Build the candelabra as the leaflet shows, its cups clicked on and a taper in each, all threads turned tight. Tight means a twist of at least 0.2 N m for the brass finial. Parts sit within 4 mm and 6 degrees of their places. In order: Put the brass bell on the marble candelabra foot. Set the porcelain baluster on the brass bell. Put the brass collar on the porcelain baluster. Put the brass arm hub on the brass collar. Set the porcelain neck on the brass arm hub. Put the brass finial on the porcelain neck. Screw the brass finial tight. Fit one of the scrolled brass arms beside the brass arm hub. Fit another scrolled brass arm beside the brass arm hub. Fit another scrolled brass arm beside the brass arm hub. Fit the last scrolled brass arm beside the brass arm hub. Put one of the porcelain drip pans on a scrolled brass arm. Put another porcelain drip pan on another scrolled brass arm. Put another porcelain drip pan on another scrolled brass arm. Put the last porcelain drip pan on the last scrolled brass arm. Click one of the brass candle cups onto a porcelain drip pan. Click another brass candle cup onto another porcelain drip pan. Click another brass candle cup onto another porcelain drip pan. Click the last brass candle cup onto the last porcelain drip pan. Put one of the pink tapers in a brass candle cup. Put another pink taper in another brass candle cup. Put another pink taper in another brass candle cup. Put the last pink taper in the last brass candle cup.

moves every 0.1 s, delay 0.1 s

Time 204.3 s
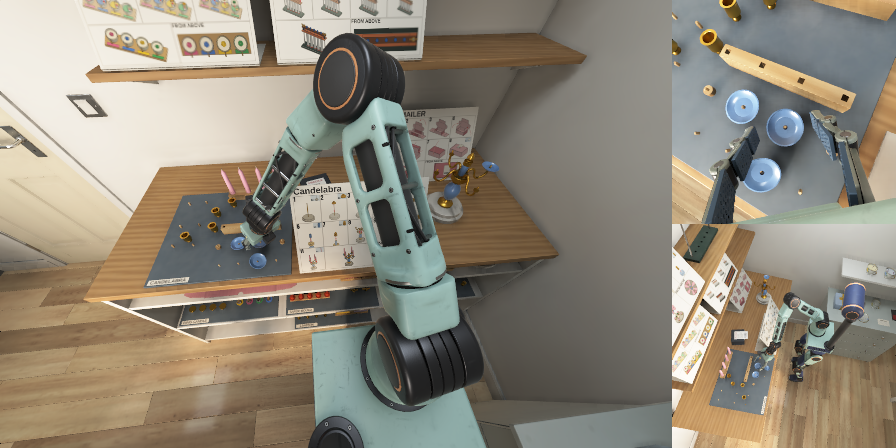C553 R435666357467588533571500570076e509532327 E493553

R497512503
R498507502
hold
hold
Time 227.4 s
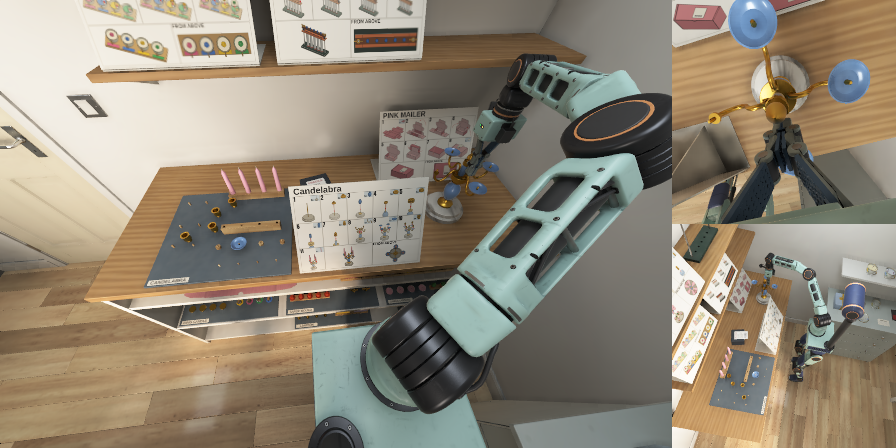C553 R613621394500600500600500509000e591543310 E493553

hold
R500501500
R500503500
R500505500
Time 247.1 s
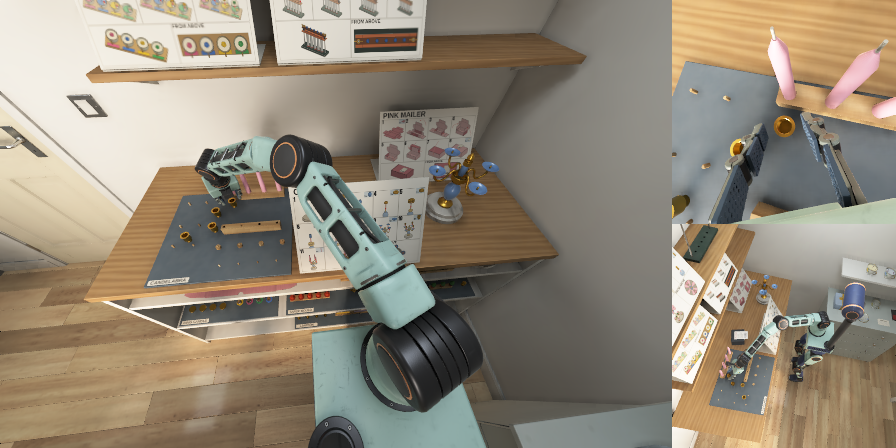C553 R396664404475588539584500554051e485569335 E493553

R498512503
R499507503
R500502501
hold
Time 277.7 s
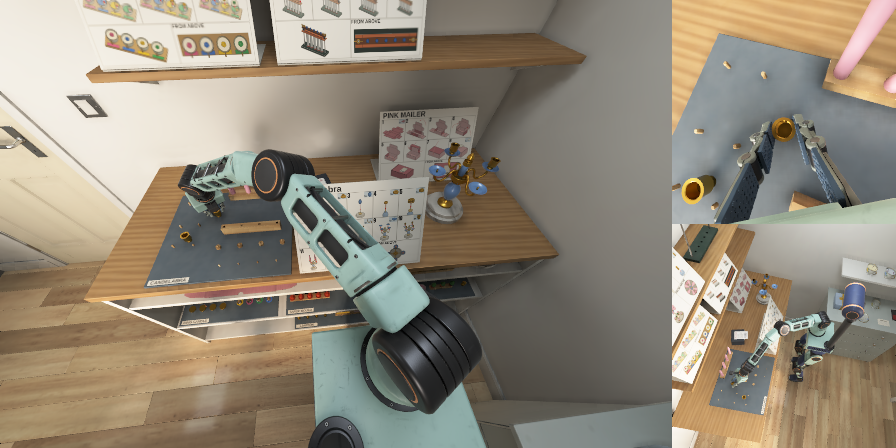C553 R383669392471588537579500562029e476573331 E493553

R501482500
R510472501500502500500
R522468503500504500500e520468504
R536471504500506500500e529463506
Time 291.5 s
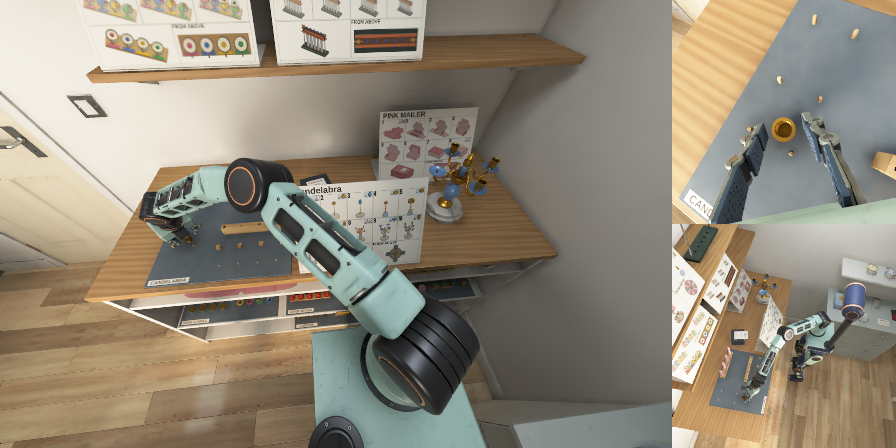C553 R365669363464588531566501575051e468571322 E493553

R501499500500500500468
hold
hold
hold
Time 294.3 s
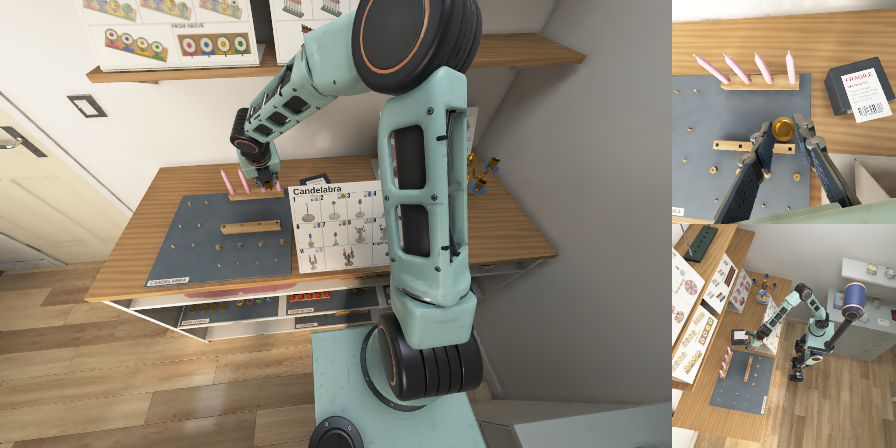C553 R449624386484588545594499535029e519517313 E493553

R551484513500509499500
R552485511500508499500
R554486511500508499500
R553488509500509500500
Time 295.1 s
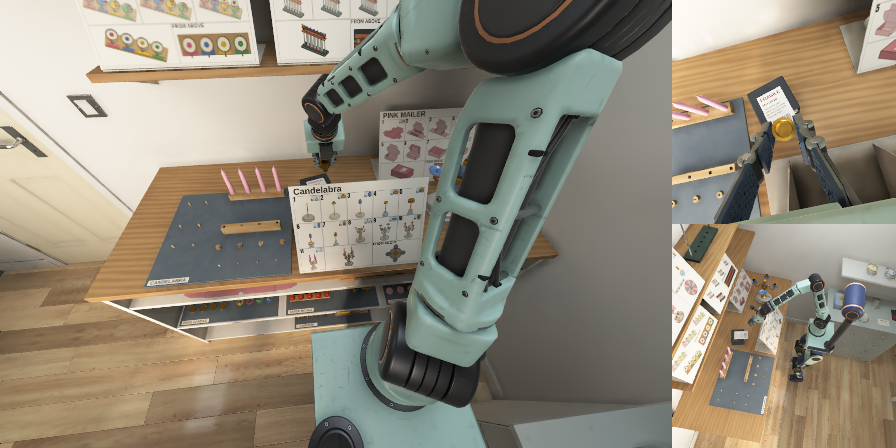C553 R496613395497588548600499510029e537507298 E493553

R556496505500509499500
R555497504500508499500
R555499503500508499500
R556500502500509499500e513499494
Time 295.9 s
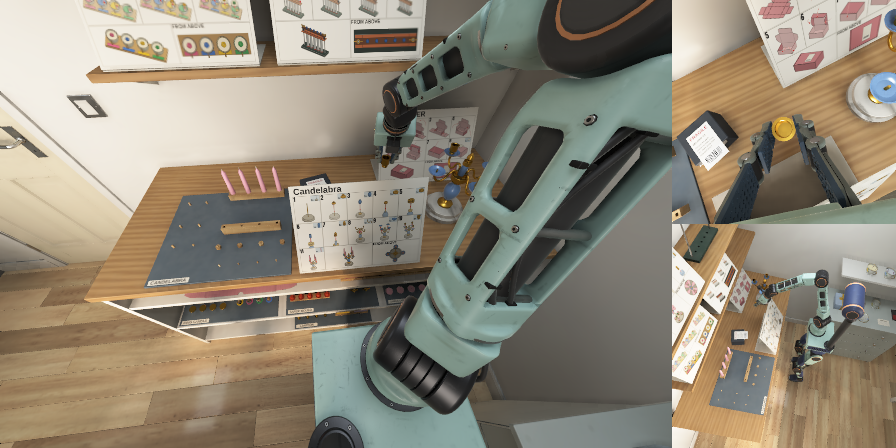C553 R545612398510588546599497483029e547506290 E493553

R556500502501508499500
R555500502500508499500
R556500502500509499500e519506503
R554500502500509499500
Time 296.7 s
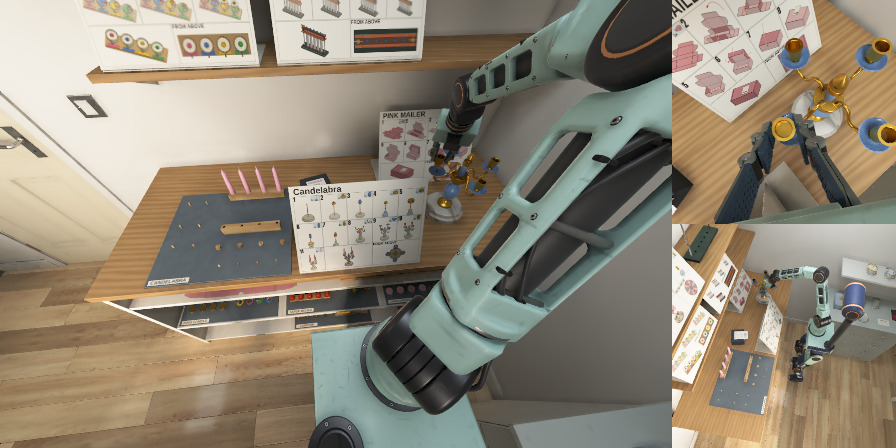C553 R587612399521588543592496462029e560510292 E493553

R500500500
hold
R500501500
R500506499501500500500
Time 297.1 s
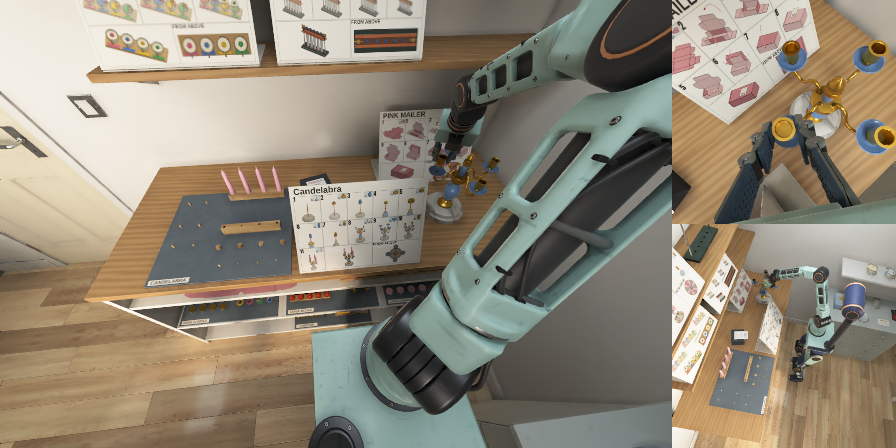C553 R587612399521588543592496462029e560510292 E493553

R499511499501500499500
R499512499501500499500
R500510500
R501508500
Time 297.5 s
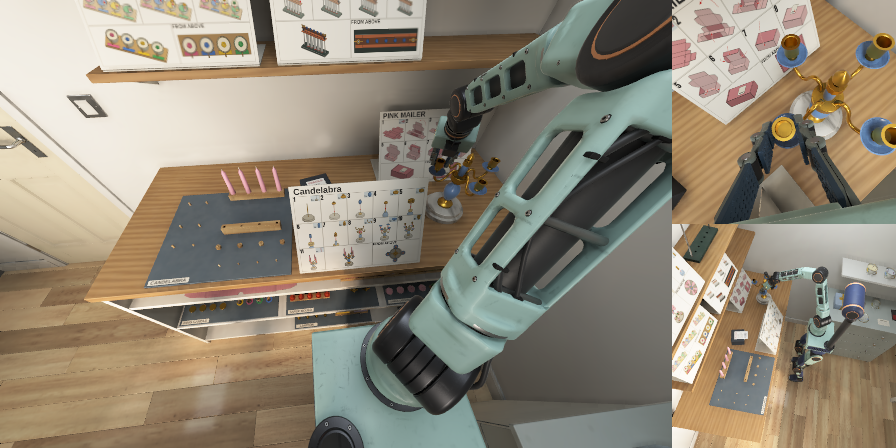C553 R587617399522587544592496462029e560510293 E493553

R500507499
hold
hold
hold
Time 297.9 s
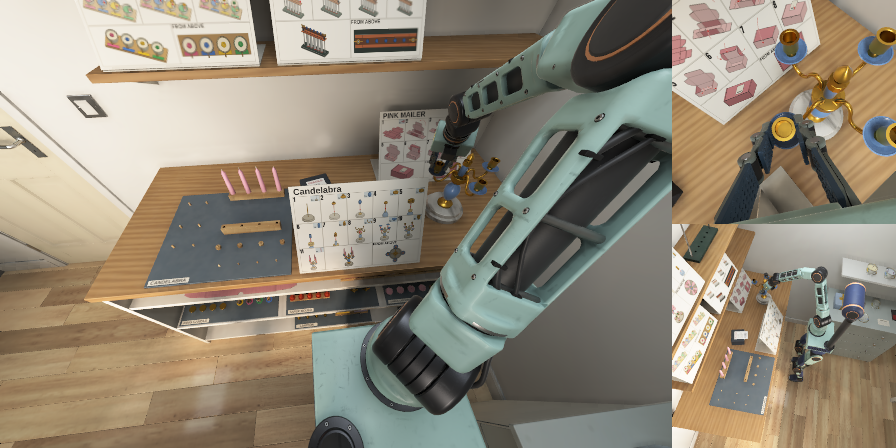C553 R587619398522587544592496462029e560511294 E493553

R499503501
R500506501
R500508500
R501511499
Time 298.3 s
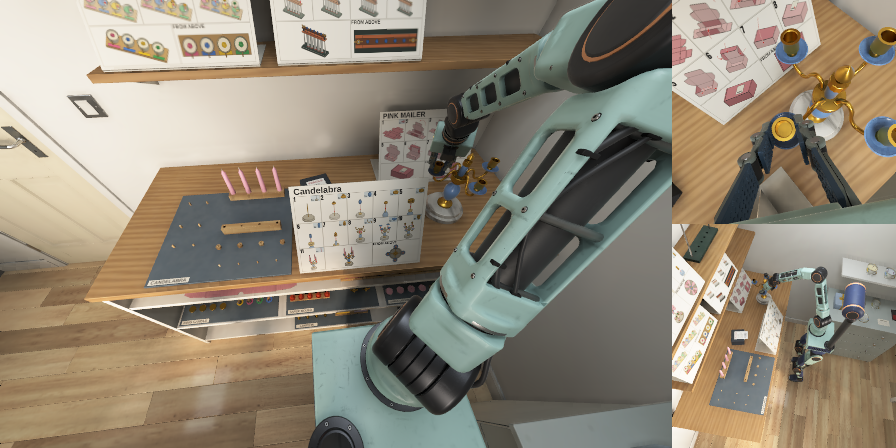C553 R587619399523587545592495462029e560511295 E493553

R501513499
R501515499
hold
hold
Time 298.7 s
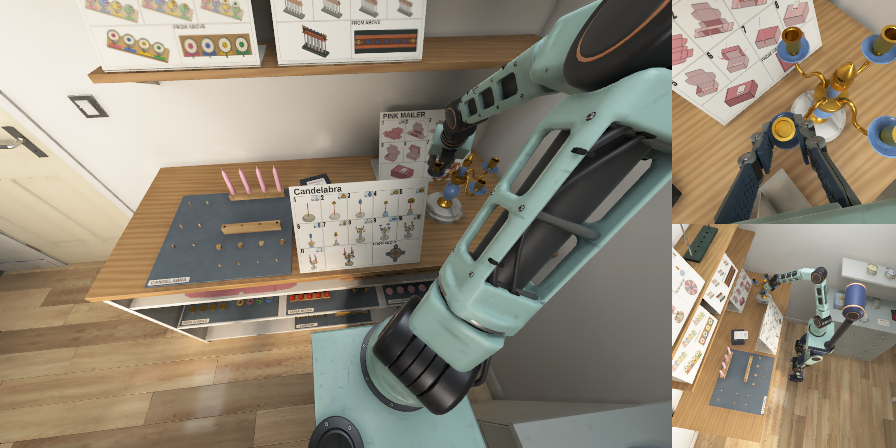C553 R587621400523586546592496462029e560511296 E493553

hold
R503508499
R503504499
R502501499
R502499499499501500516
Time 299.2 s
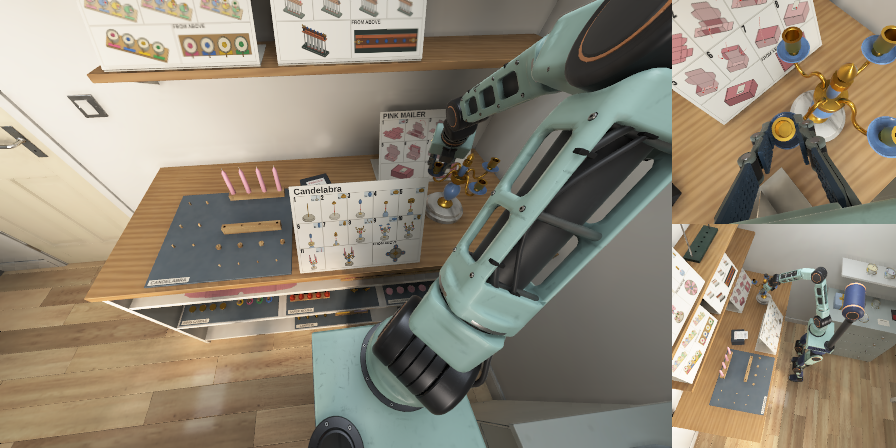C553 R587620399522586545593496463029e560511296 E493553

R501499499
hold
hold
hold
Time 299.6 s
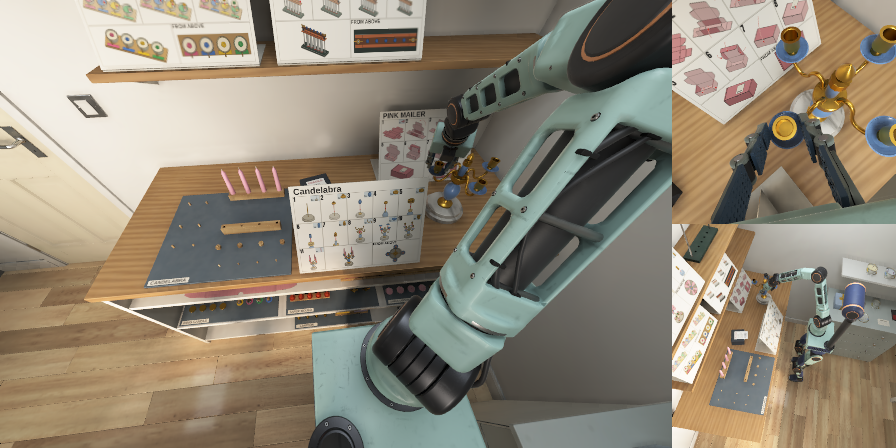C553 R587620399522587544592496462045e560511295 E493553

hold
hold
R496488494500500500493
R489477489500499501500
R474477489499497501500
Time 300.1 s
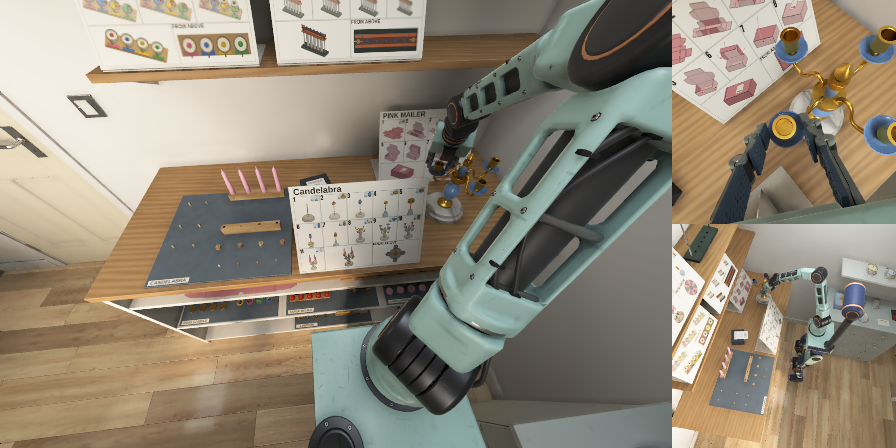C553 R586618397523587544592495462043e558510293 E493553

R459483492498494501500
R449489497498493501500e485493489
R446492498498492501500e486495493
R447493499499492501500e487496496
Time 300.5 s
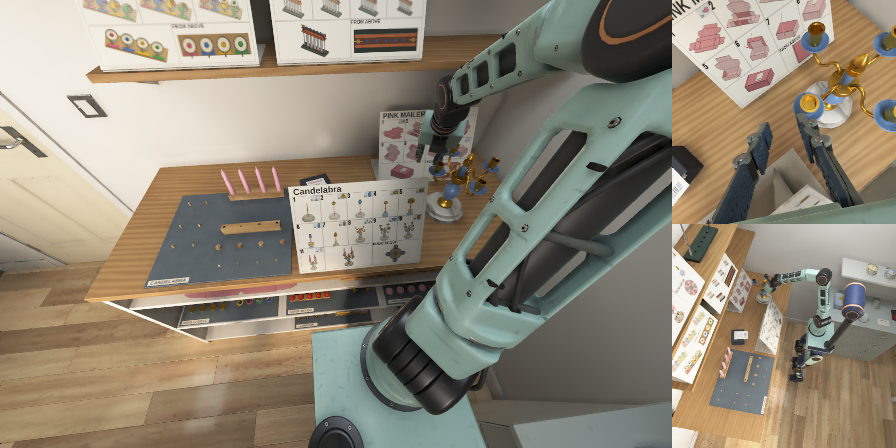C553 R570609394518588544595496469038e552506286 E493553

R446494499498492501500
R446494499498492501500
R446493499498492501500
R446493499499492501500
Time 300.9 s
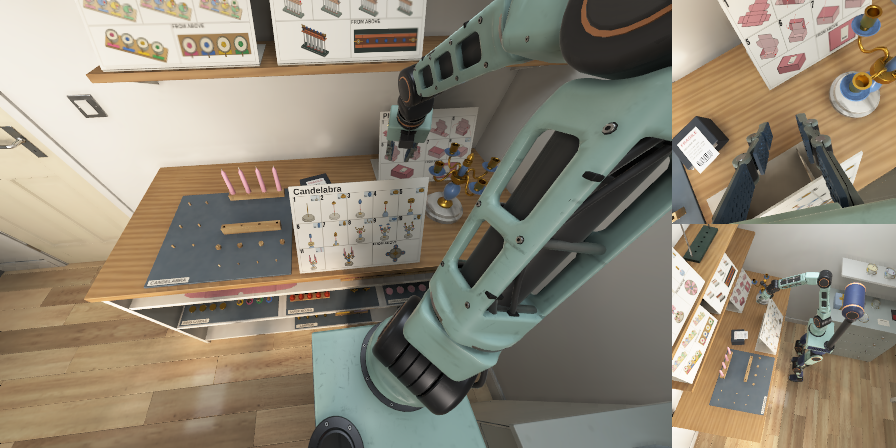C553 R547607394512589544598496480038e546504285 E493553

R447493499499492501500
R446494499498492501500
R447494499498492501500e497503509
R448493501499492501500
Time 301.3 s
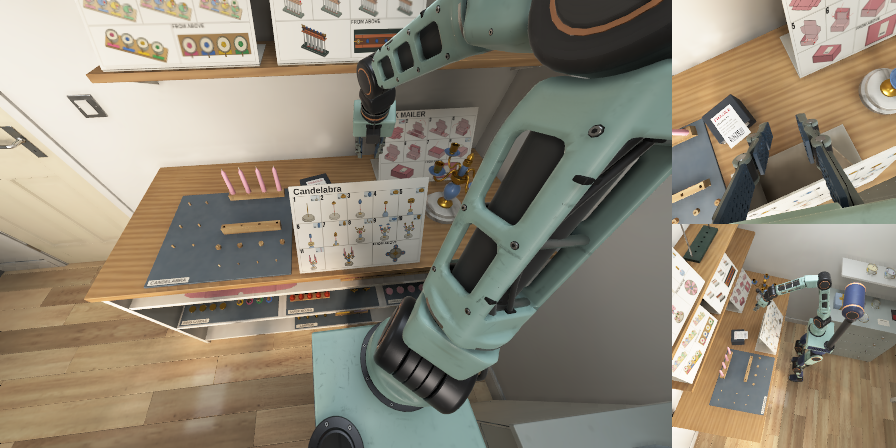C553 R523603393506590543600496493038e541504287 E493553

R448493502500492501500
R446493503501492501500
R447493504501493501500
R447493506502492501500
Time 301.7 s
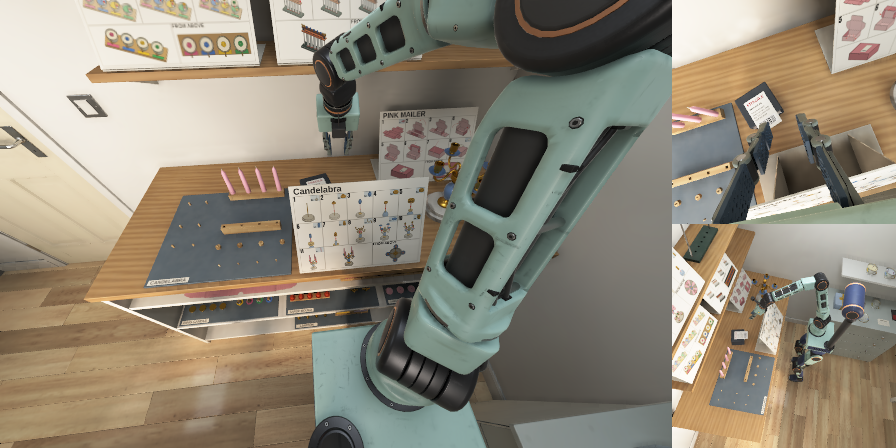C553 R500600394501590543600497504038e538505292 E493553

R447494507503492501500e492508520
R447497509503492502500
R449503511503491502500
R453514514503490502500
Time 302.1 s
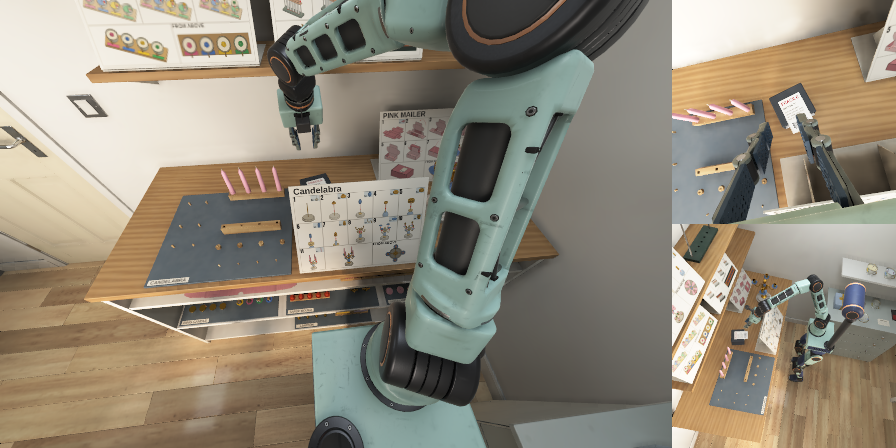C553 R477598398494589546599498516038e534509301 E493553

R457524516503490501500
R465534518502491501500
R473541518501491502500
R480546518501491502500e493527532
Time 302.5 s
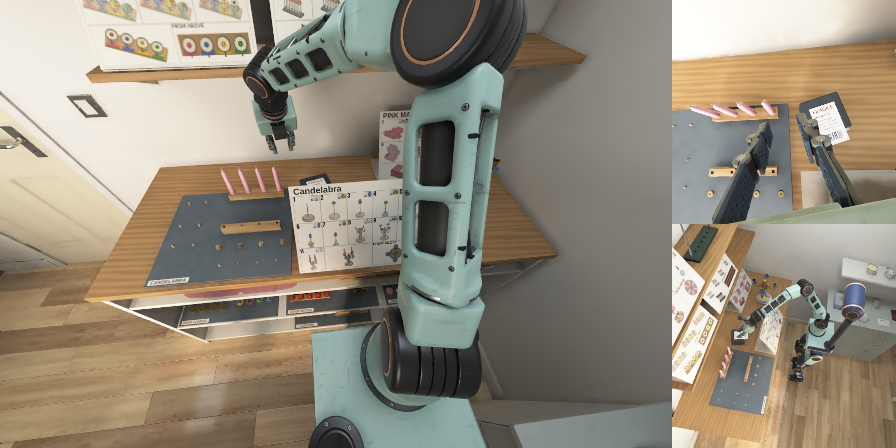C553 R458607404487587547595498530038e528517315 E493553

R483548518501492501500e493529531
R484548518501492501500
R485547518501492501500
R488538515500494501500
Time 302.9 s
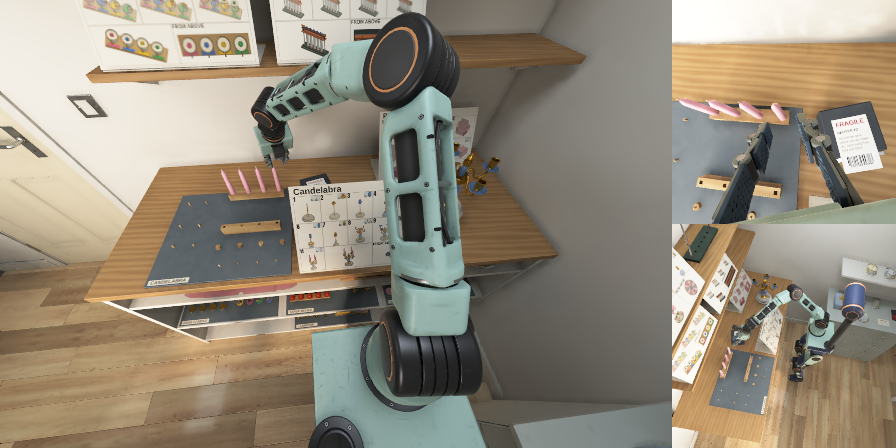C553 R449628412480587545591499541038e524530328 E493553

R492527511500495501500
R497514505
R500505502
R500500500501500500500
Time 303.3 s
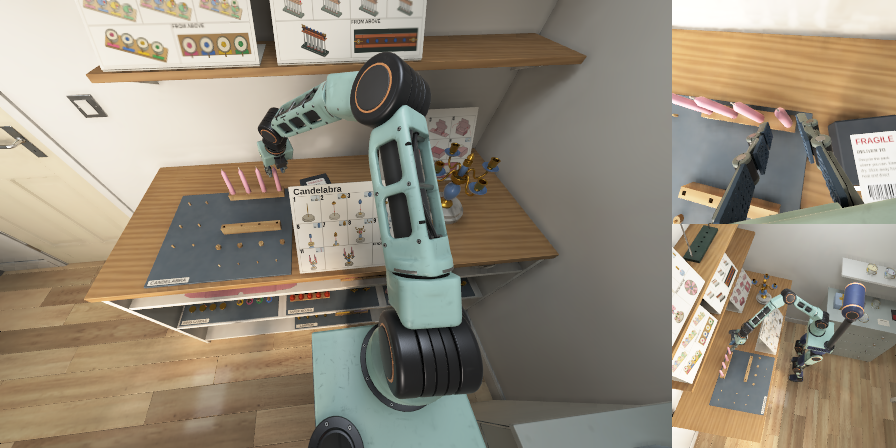C553 R445640417476587543588500548038e521540335 E493553

hold
hold
R498509505
R494519509
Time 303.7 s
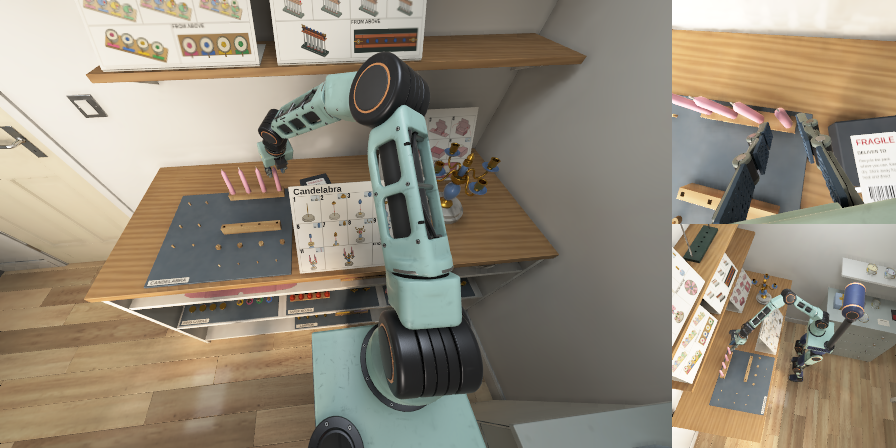C553 R445640417476586544588500548038e521539335 E493553

R493523511
R494519510500500500500
R496515508
R496513506500500500500
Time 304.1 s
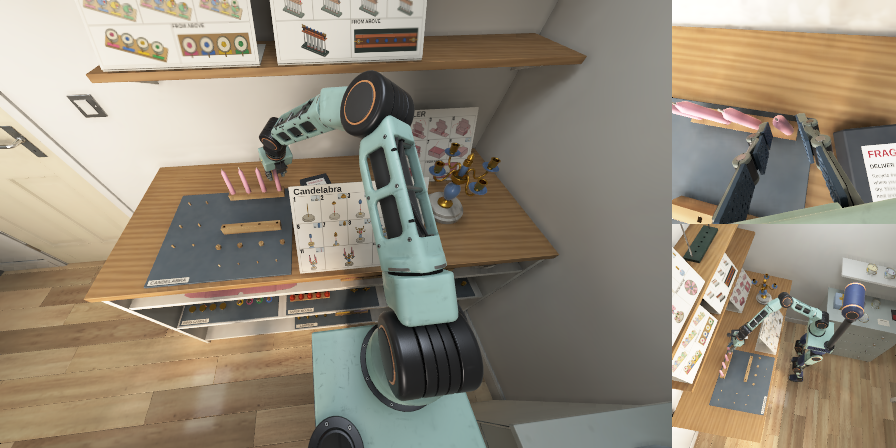C553 R443649421476587544588500548038e517547339 E493553

R498507503
hold
hold
R500500500500500500470
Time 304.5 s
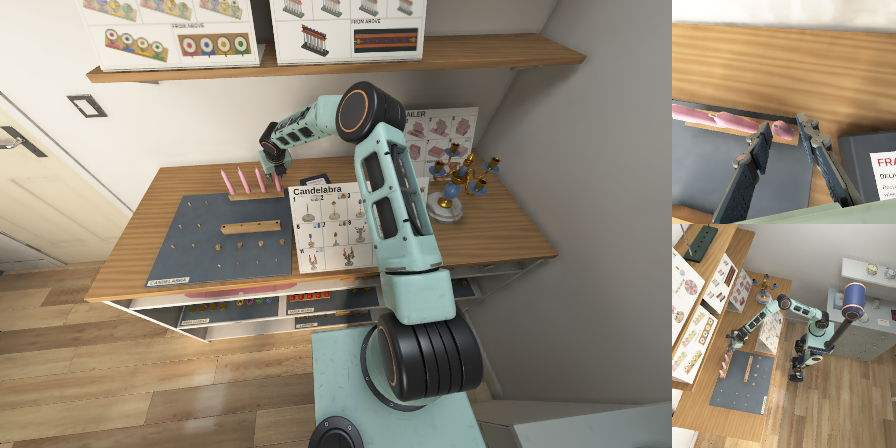C553 R441652423476587544588500548038e516550340 E493553

hold
hold
hold
hold
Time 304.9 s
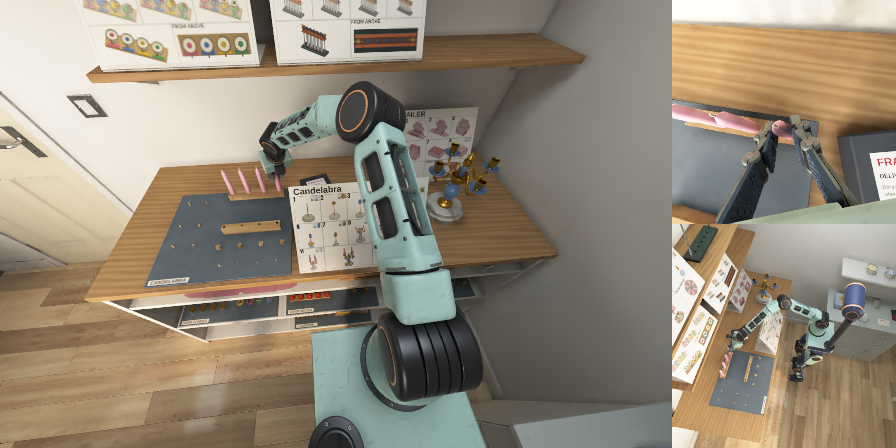C553 R441652423476587544588500548017e516550340 E493553

hold
hold
hold
R500492500e505499500
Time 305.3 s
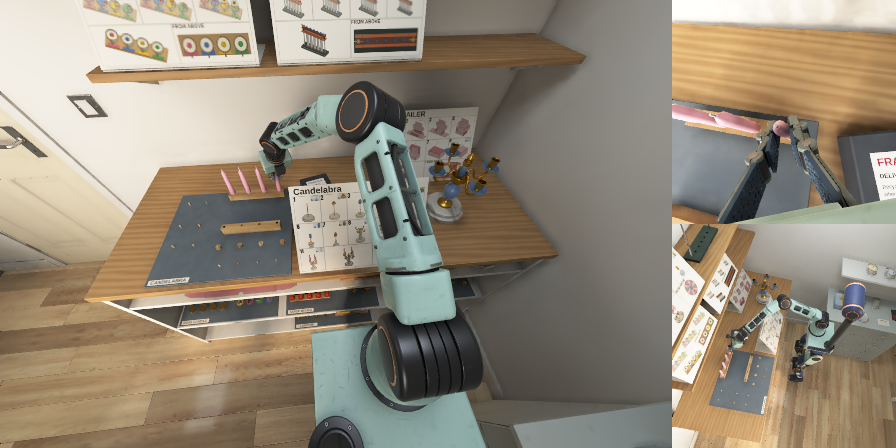C553 R441652423476587544588500548015e516550340 E493553

R500482501
R501472500
R503466499500501500500
R517464498500503500500
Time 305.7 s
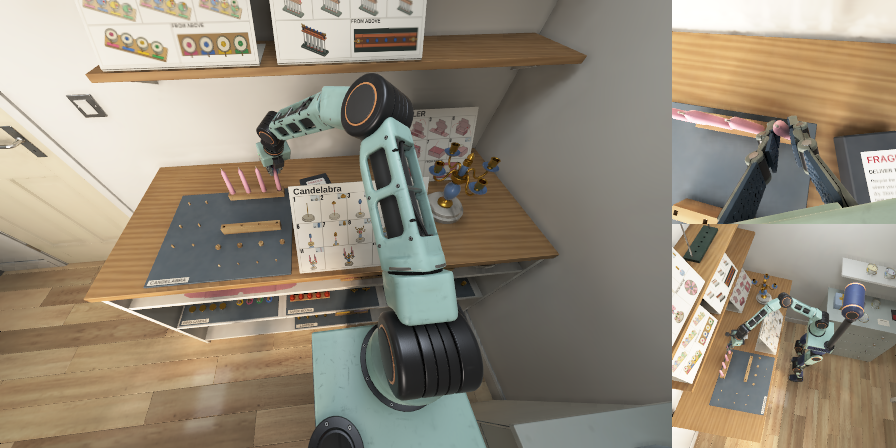C553 R442643423476587544588500548015e518547339 E493553

R531463496499505500500
R539464495499507500500
R540466494499508500500e525473482
R541466494499508500500
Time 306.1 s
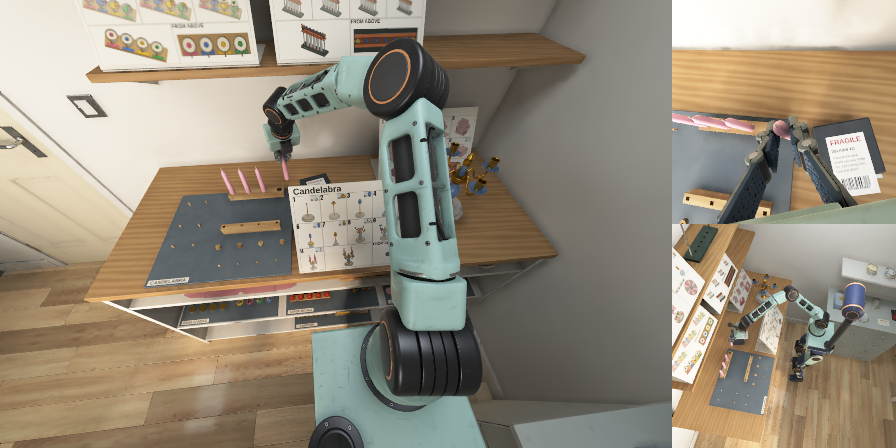C553 R455627421480587545592500540015e525535333 E493553

R543466494499508500500
R543466494499508500500
R543466495499508500500
R542467495499508500500
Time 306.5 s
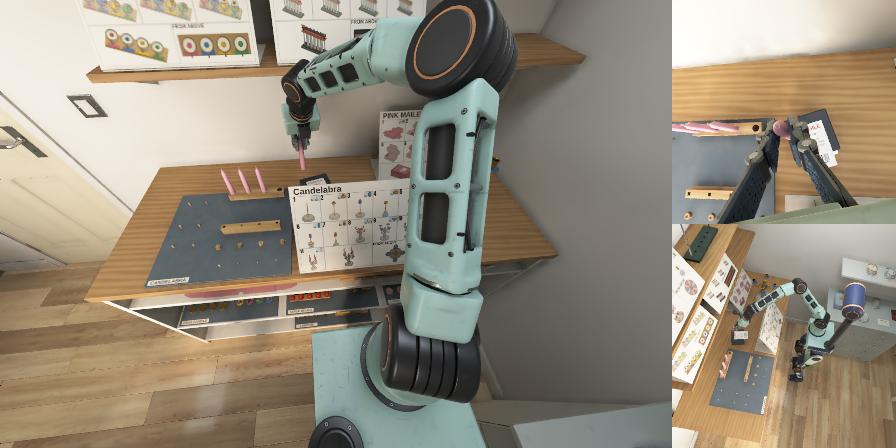C553 R474612418485587547596501529015e536524322 E493553

R542467494499508500500
R543466494499508499500e516485476
R544467495499508499500e515487477
R545470496500508500500e513487477
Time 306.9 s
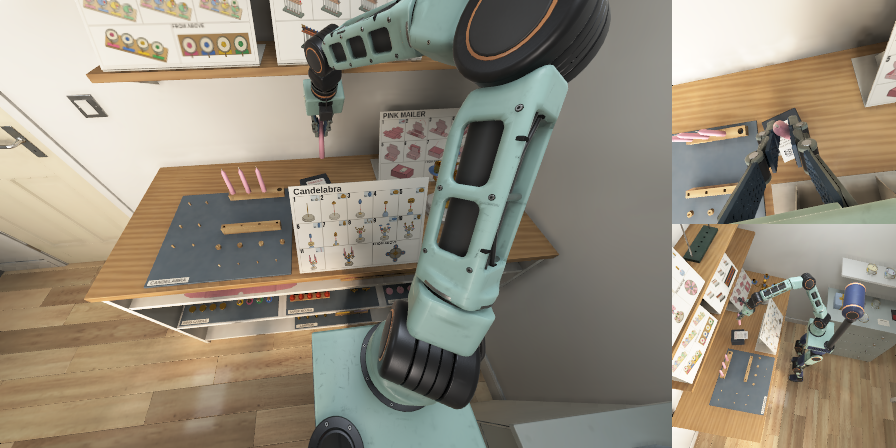C553 R492597415491587548599501517015e543516311 E493553

R546471496500508500500
R547474495499508500500
R547476496499508500500
R550477497499509500500
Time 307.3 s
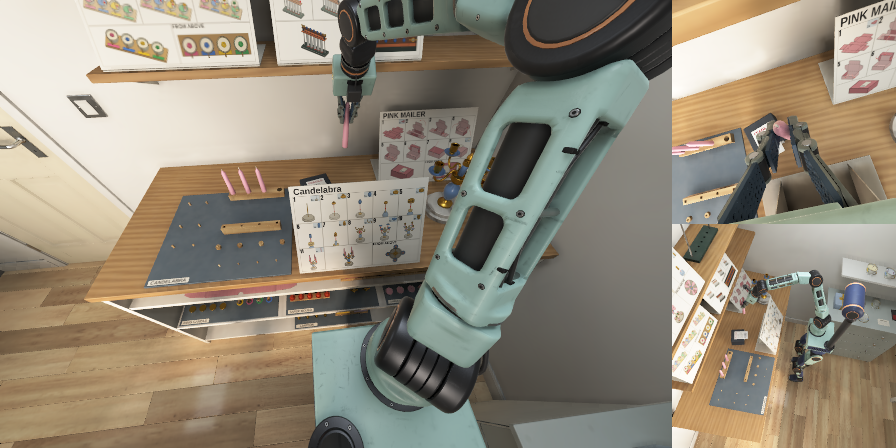C553 R512585413496588548600501505015e548510301 E493553

R551479497500509500500
R551482497500508500500e509497486
R551484497500508500500e510499489
R553486497499508500500e509499492
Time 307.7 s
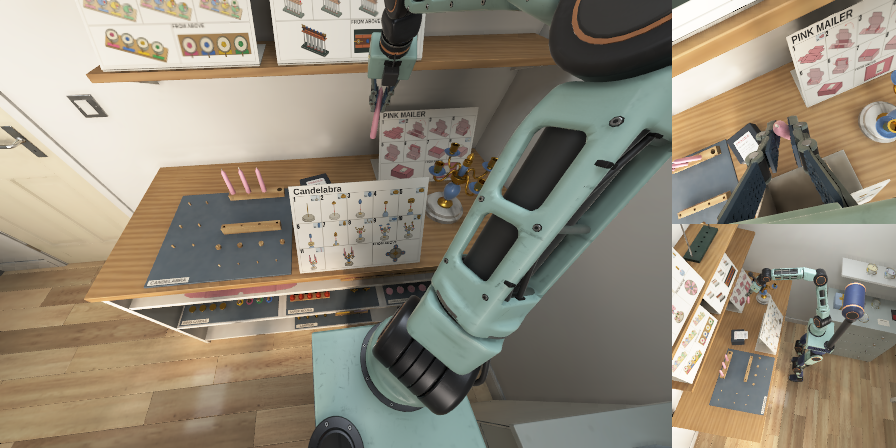C553 R535576412502588548600502492015e551508293 E493553

R553488498500508499500e509500494
R553491498500508499500
R554493498500508500500
R555496498500509500500
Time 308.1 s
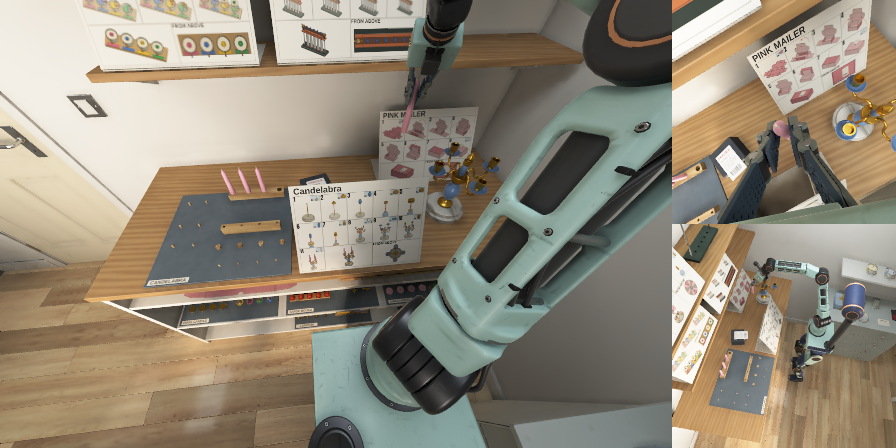C553 R558571410508588547598502480015e556508290 E493553

R553499498500508500500
R554501497500508500500
R554503497500509500500e517507503
R554506496500509500500e518508504
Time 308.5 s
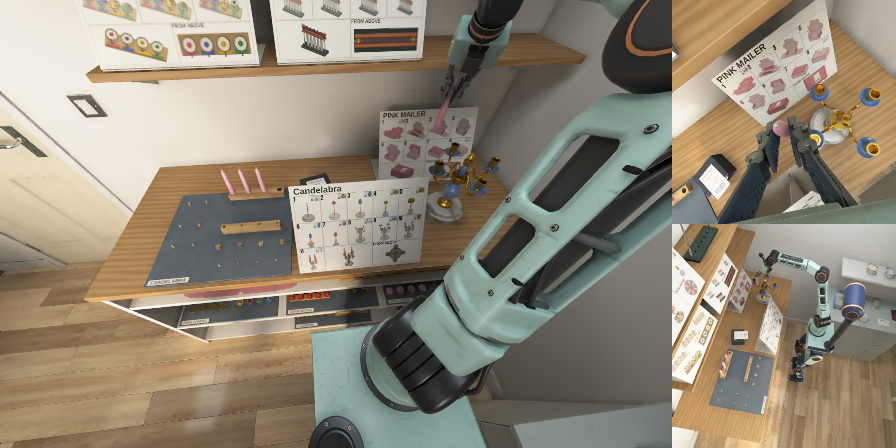C553 R582571409513588546595503468015e561510290 E493553

R554509496500508500500e517509504
R553512496500508499500e517510505
R553514496500509499500
R551516496500509500500
